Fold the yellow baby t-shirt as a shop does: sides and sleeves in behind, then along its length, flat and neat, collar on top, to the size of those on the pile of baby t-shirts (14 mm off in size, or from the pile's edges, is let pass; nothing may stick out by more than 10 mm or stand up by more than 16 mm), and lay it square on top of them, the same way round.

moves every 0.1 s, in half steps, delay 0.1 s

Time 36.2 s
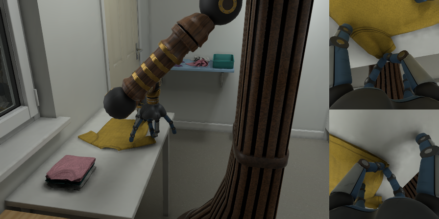C523 R478676631500600500586500448000t500489674i616500677m500507672r384500677e552567693 L488672575500600500463500593000t500510676i616500677m499496672r385500677e465589474

R523498492500500498500 L519502495
R525498492 L521502495
R525498492 L523502492
R525498492 L523502492502500498500
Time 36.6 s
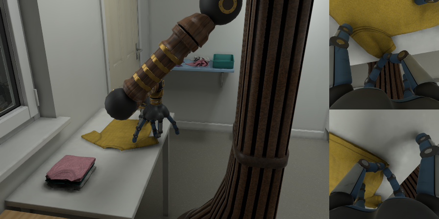C523 R483676630500600500585500448000t500489674i616500677m500507672r384500677e555567694 L492672575500600500463500593000t500510676i616500677m499496672r385500677e466590474

R527500492 L523502492
R529500492 L523502492
R527498494e518504499 L525502494
R527498494 L523502494
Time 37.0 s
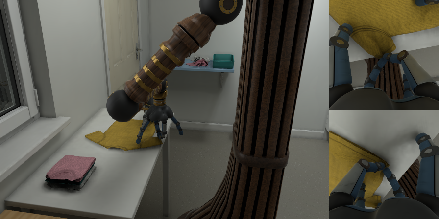C523 R488676628500600500585500448000t500489674i616500677m500507672r384500677e558566694 L497673573501600501463500593000t500510676i616500677m499496672r385500677e467591474

R525498494 L521502495
R523498494 L519502493e510508500
R523498492 L519502493e510510500
R521500493 L519502493
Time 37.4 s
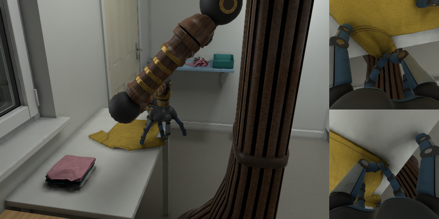C523 R494676627500600500585500448000t500489674i616500677m500507672r384500677e562566695 L501673572500600500463500593000t500510676i616500677m499496672r385500677e469592473

R519500495 L517502495
R516498496 L514500496
R514498496 L512500496
R510498497 L508500497
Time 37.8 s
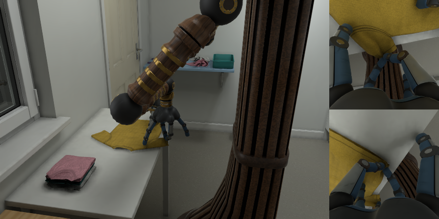C523 R497676627500600500586500448000t500489674i616500677m500507672r384500677e565566695 L504674572501600501463500593000t500510676i616500677m499496672r385500677e470594473

hold
hold
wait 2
R502498498 L502494498
R502496498 L502488498
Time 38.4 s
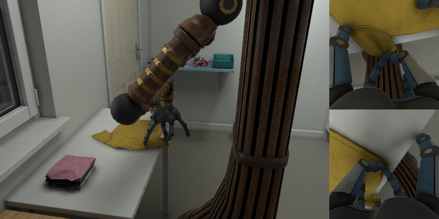C523 R498676626500600500586499448000t500489674i616500677m500507672r384500677e565566695 L505674572501600500463500593000t500510676i616500677m499496672r385500677e470594473

L500484498500502500500
R502496498 L498482498
R500494498 L496482501
L496480501500502500500
